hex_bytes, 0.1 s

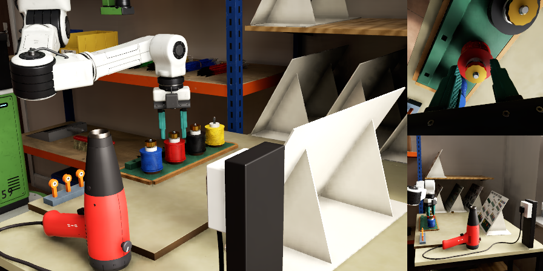R -91 375 1318, 0 100 1, 100 0 7, 44. Base. Camera 484, -1 28 96, 100 3 0

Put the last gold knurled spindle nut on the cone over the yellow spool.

81C8257837FE8037CF877800800800
